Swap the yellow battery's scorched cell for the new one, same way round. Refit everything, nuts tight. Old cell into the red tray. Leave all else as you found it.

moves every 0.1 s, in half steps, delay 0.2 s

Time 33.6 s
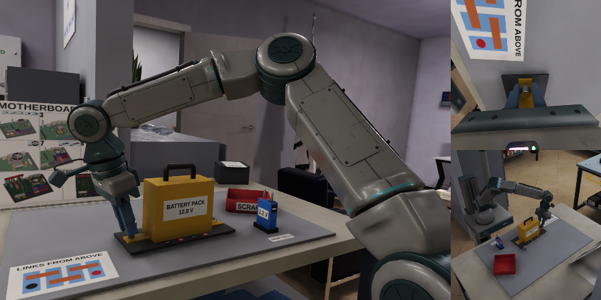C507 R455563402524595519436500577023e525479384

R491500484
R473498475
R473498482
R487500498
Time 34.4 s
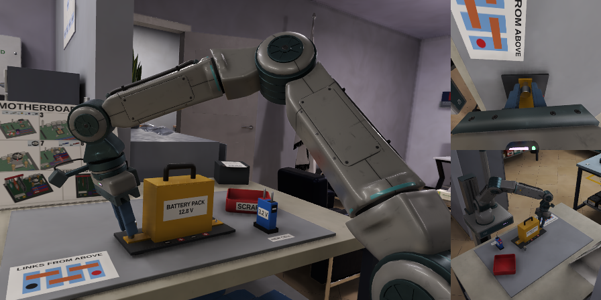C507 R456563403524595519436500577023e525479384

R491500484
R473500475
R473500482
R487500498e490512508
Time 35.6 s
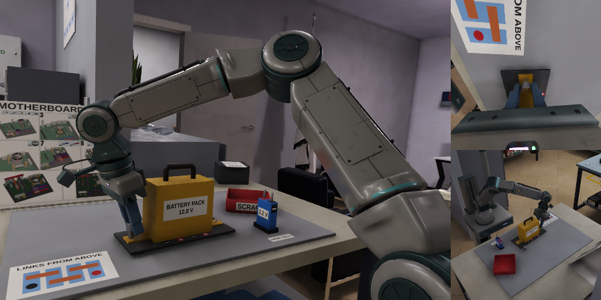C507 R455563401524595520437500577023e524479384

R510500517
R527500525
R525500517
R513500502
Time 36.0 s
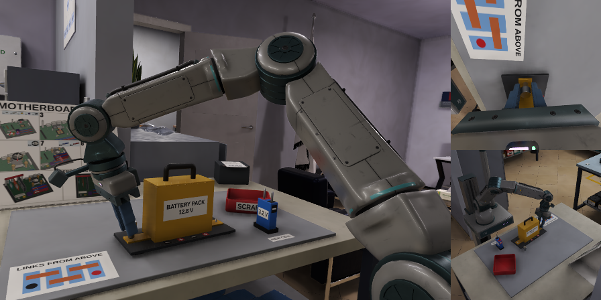C507 R455563402524595519436500577023e525479384

R491500484
R476500474
R478500478
hold
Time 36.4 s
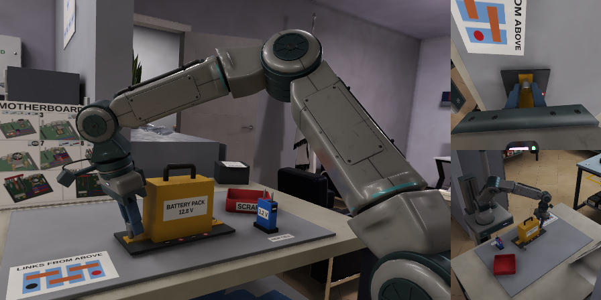C507 R455563401524595520436500577023e524479383

R501500496
hold
hold
R497500501
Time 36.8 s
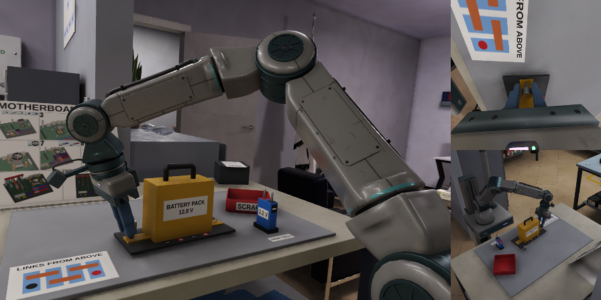C507 R454563400524595520436500577023e523479383

R497500508
R509500518
R527500525e524498511
R528500519
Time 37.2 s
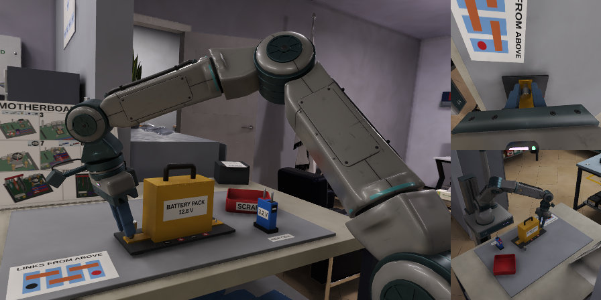C507 R454563401524595519436500577023e523479383

R515500503
R491500482
R475500473
R478500478
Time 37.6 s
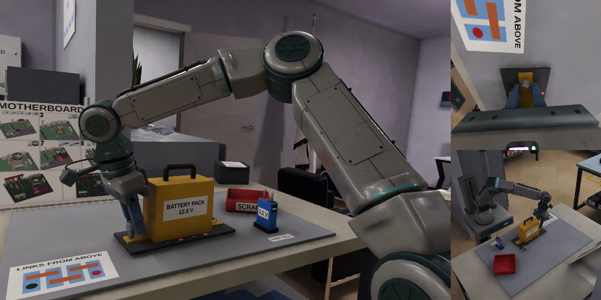C507 R456563402524595520436500577023e526479384

hold
hold
hold
hold
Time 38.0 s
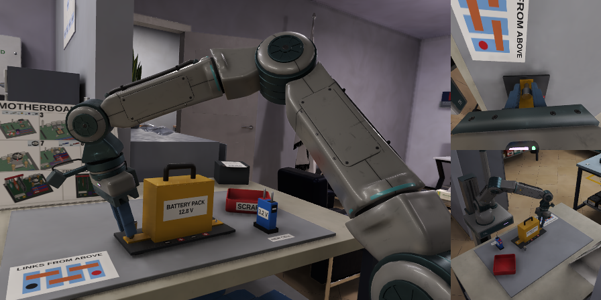C507 R454563400524595520436500577023e523479383

R499498502
R498494503
R503494509
R511498512
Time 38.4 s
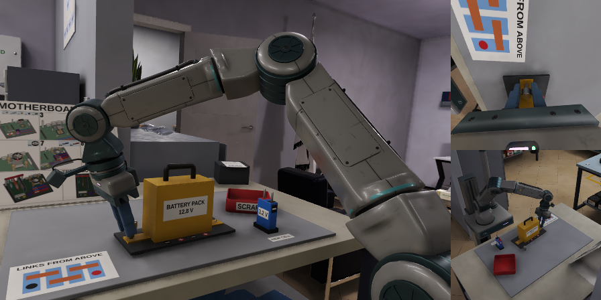C507 R453562400524595520436500577023e523479383

R512500511
hold
hold
R500500500500500500493
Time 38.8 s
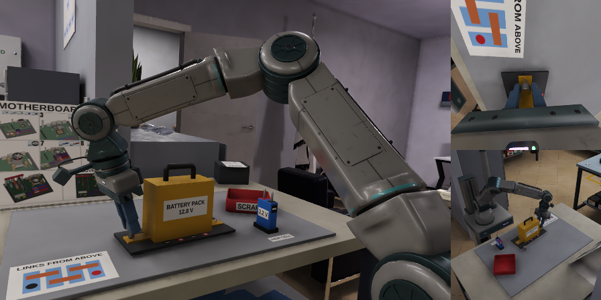C507 R455562402524595520436500577023e525479384

hold
hold
R500500500500500500493
hold
R500498500
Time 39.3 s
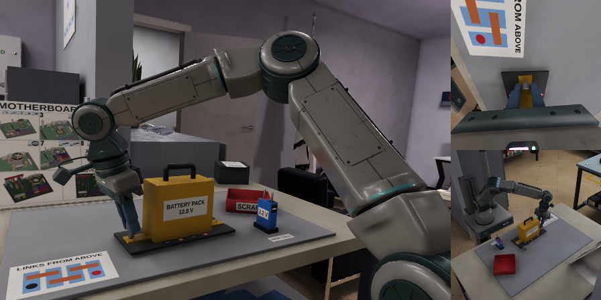C507 R455562402524595519436500577020e525479384

R500496500
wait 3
R500490500
R498482503
R491480513
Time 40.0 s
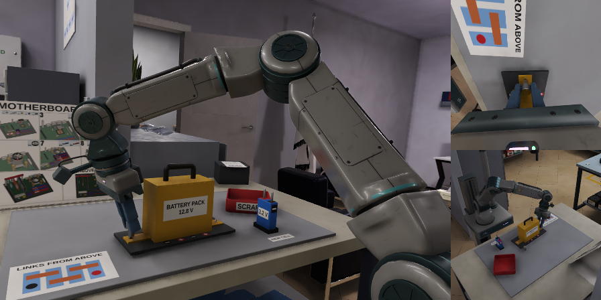C507 R455562402524595519436500577020e525479383

R482484527
R468490544
R459496554
R456504557
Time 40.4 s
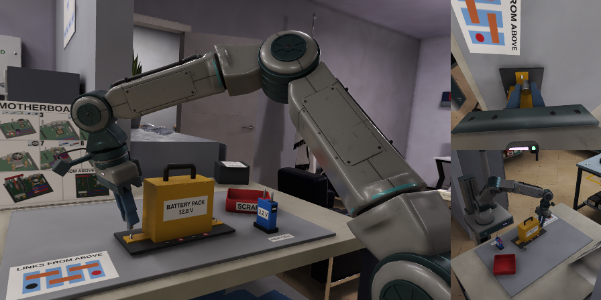C507 R452558406524595519436500577020e522481384

R463512552
R475526534
R487536515e486528517
R497536505
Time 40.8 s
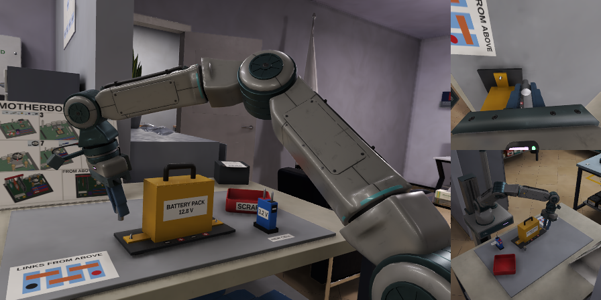C507 R444559416524595519437501577020e515489388

R501528503
R502518501
R500512500
hold
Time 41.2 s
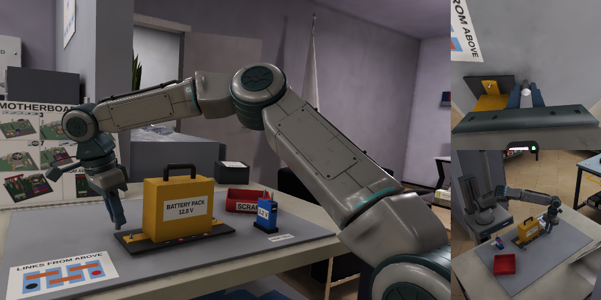C507 R443567418524595520436500577020e514492390

hold
R500502500500500500513
hold
hold
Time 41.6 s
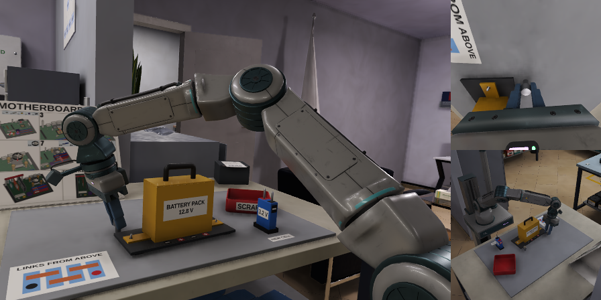C507 R443567418524595520436500577026e514492390

hold
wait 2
R500490500
R501478498
R501456498
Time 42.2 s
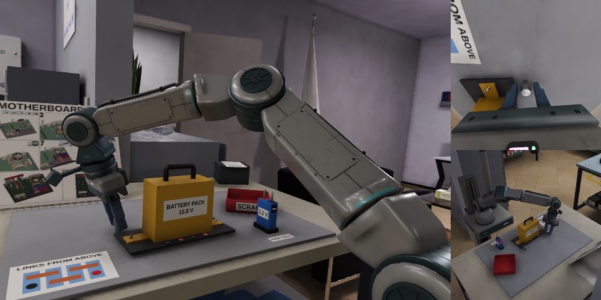C507 R443566418524595520436500577033e514492390

R506438499499500502500
R512416501498500503500
R520400499497502505493
R528394497495502504500
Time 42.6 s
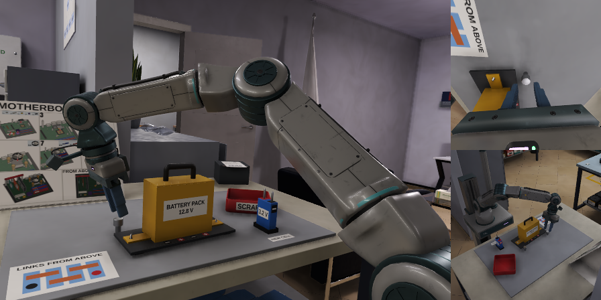C507 R445552418522596519436500577033e517487387

R537396499494502506500e545460487
R553404500491504510500e564456490
R570418499488504514500e584450487
R584444496486506517500e602448482
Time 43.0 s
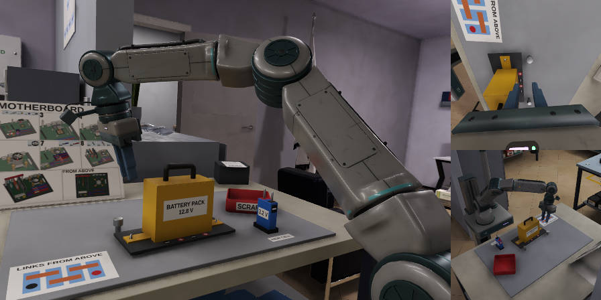C507 R454532417517598513438500579026e526478384

R590468495485506519500
R583488498485506519500
R570496499487504515500
R547502498491502510500
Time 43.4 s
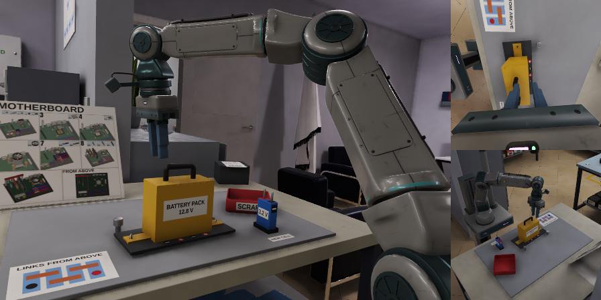C507 R469525417505600504441500581026e547468380

R529502500496502507500
R513500499
R504500501
hold
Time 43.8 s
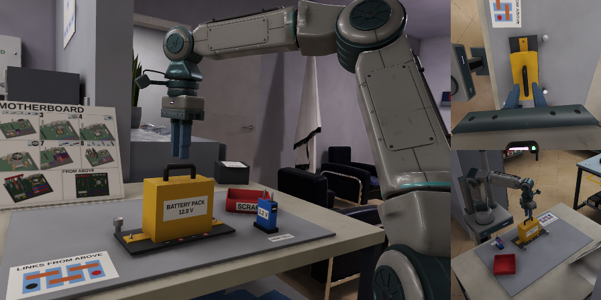C507 R476526417500600500442500582026e555465376

hold
hold
hold
R500508500
R499516502
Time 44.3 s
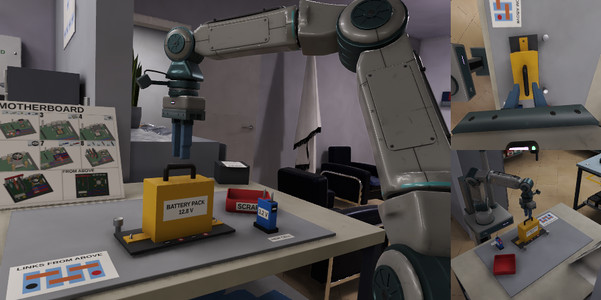C507 R476526417500600500442500582026e555465376

R501530503
R501538503
R501536503
R500524500
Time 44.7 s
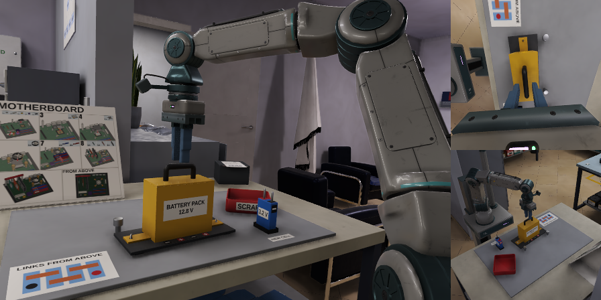C507 R476530417500600500442500582026e555466377

R498512499
hold
hold
R502500501498500499493
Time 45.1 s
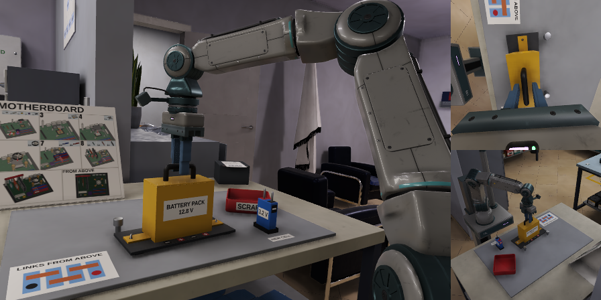C507 R476534417500600500442500582026e555466378

hold
R500500500500500500493
hold
R501498498500500500496
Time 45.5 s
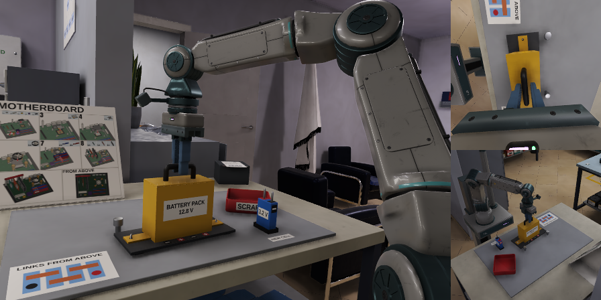C507 R476535417500600500442500582012e555467378

hold
R500498500500500500496
hold
hold
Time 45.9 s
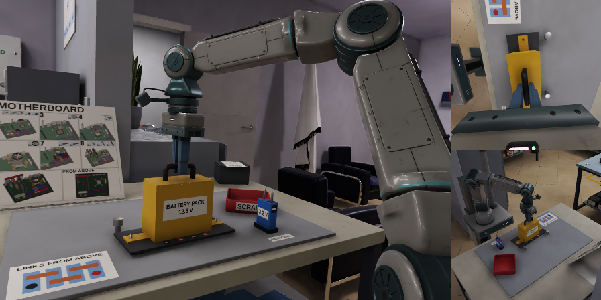C507 R476534417500600500442500582011e555466378

hold
R500492500
R500484500
R500476500
R500472500e503500499
R500458500
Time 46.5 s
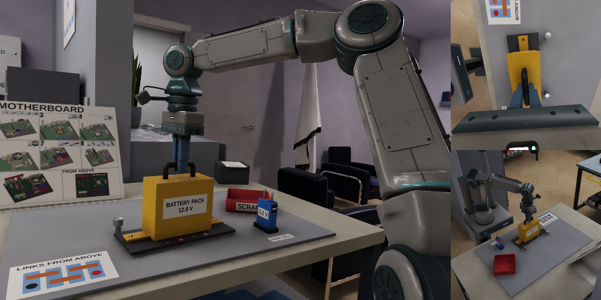C507 R476532417500600500442500582011e555466378

R500442500
R501418498
R499406502
R485412522
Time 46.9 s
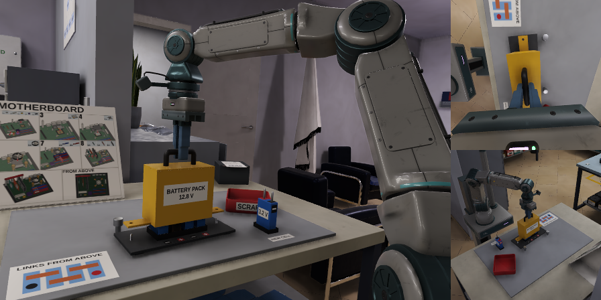C507 R476520417500600500442500582011e554465376

R469432546
R451472569
R443514577
R449556569
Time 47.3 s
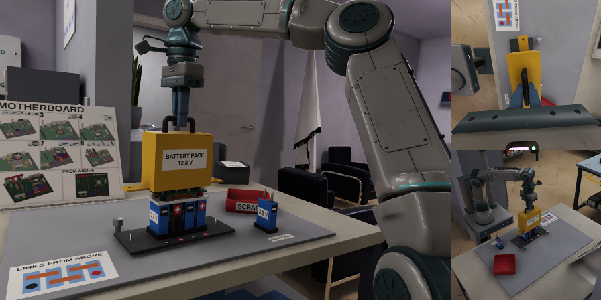C507 R471506425500600500442501582011e544471382

R460584555
R473594544e488540540
R475592537
R481580528
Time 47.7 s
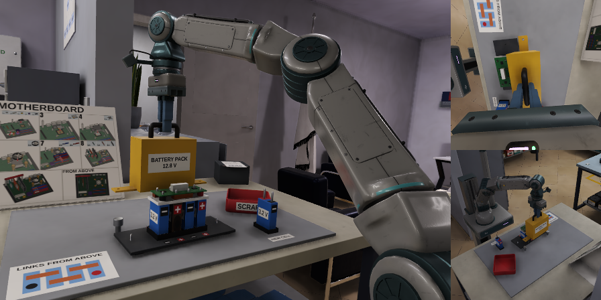C507 R462521437501600500442501582011e535481391

R486564517
R494540508
R498526506
R499514502
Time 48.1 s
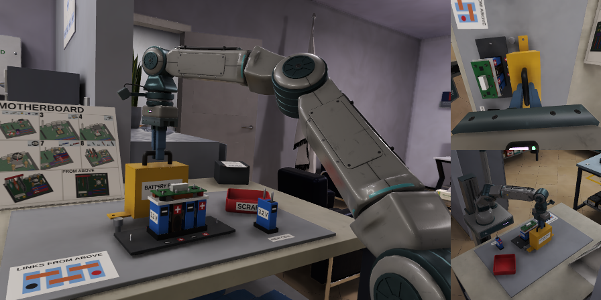C507 R459534441501600500442500582011e534486396

R500510500
hold
hold
hold
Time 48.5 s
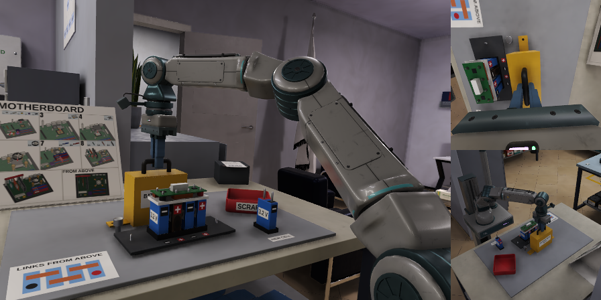C507 R459537442500600500442500582011e534486396

hold
R500500500
R500502500
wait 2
R500500500500500500515
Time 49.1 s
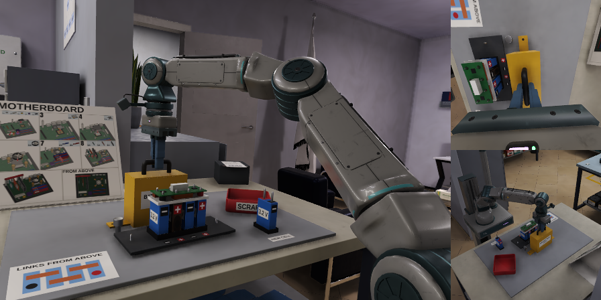C507 R459538442500600500442500582011e534486397

hold
hold
hold
hold
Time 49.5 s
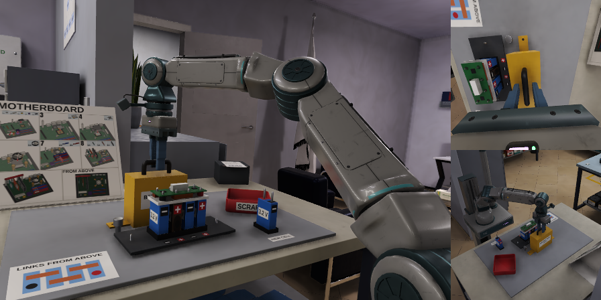C507 R459538442500600500442500582026e534486397

hold
R501492498
R501480498
R502462497
R508452488
R526466462
R547490433e572446469
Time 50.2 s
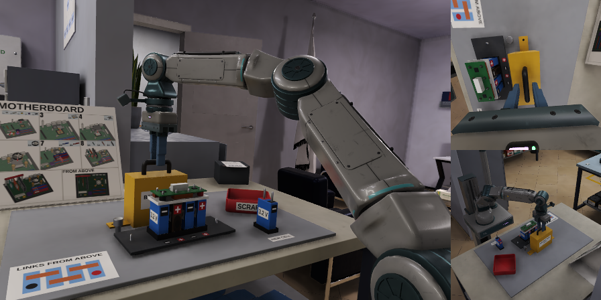C507 R459532441500600500442500582026e533485395

R562510419
R561520420
R549524431
R538520444
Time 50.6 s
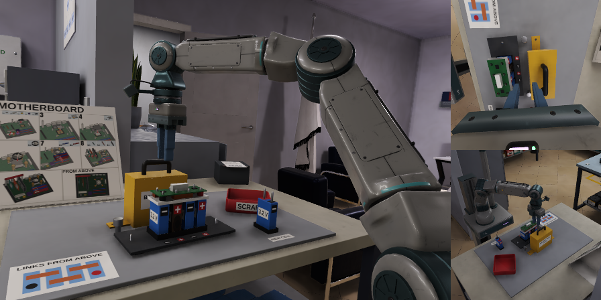C507 R470531426500600500442500582026e549473387

R526514462
R517508478
R508504488
hold
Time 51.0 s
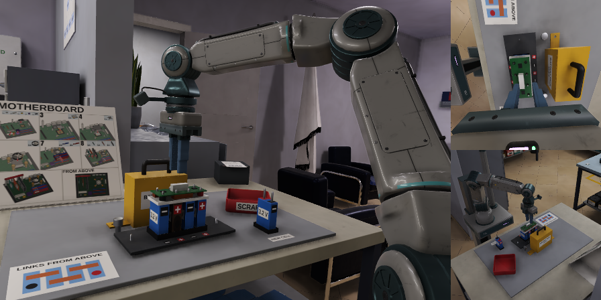C507 R476535418500600500442500582026e555467380

hold
hold
hold
R500506500
R500516500
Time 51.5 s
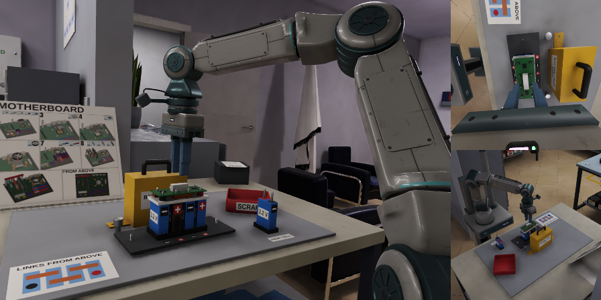C507 R476535417500600500442500582026e555467379

R500528500
R499534502
R500532500
R500522500
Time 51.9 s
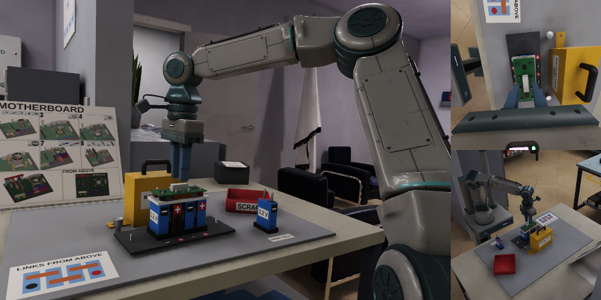C507 R476540417500600500442500582026e555468380

R500510500
hold
hold
R501500498500500500496
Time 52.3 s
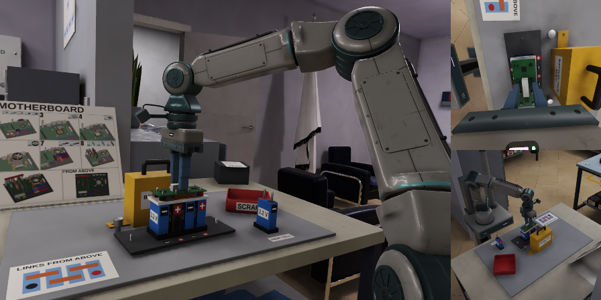C507 R476543417500600500442500582026e555468381

hold
R500500500500502500496
hold
R500500500500500500496
hold
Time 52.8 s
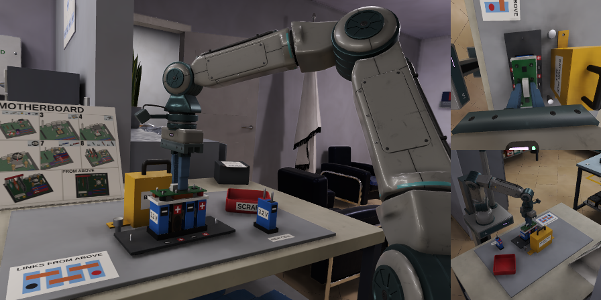C507 R476543417500600500443500582019e555468381

R500500500500500500496
hold
R500500500500500500497
hold
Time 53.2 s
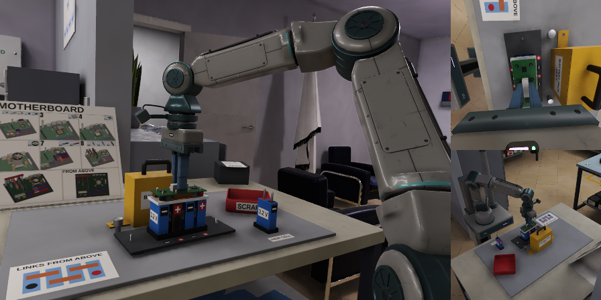C507 R476543417500600500443500582012e555468381

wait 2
R500492500
R500482500e504500501
R503474495
R513474487
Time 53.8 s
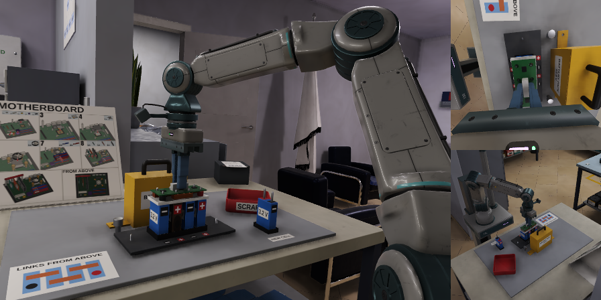C507 R476541417500600500443500582012e555468381

R531482465
R547500445
R553536439
R549572446
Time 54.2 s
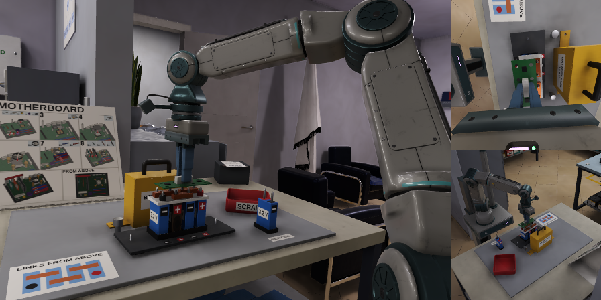C507 R482538411500600500443500582012e560463373

R538598458e518494488
R530604467
R523592472
R519574479
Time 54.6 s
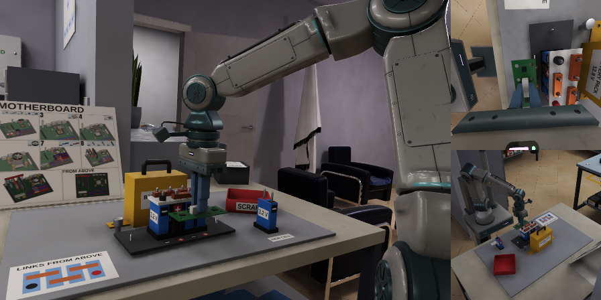C507 R490555401500600500443500582012e564461369

R513550485
R507532493
R502518497
R501512498
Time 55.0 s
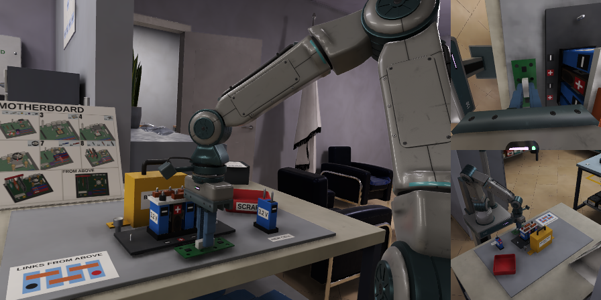C507 R493567398500600500442500582012e563462371

R500506500
hold
hold
R500500500
hold
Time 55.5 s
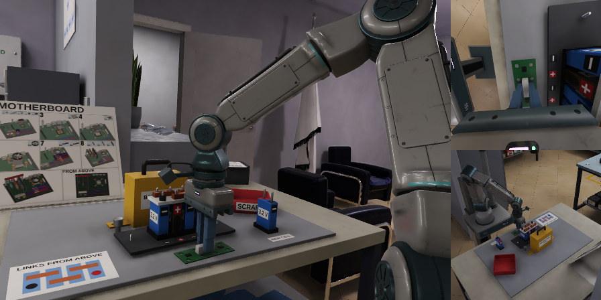C507 R493568398500600500442500582012e562462372

hold
hold
R500500500500500500514
hold
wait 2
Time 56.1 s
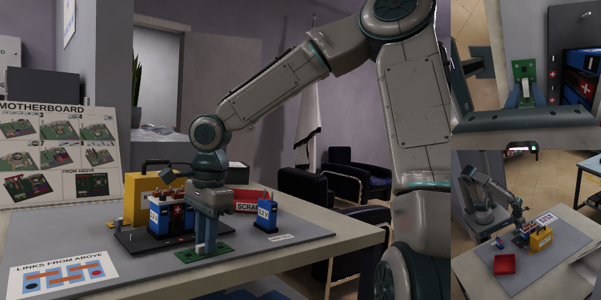C507 R493568398500600500442500582026e562462371

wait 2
R500494500
R502486501
R498466503
R496448507500500500540
R489426512
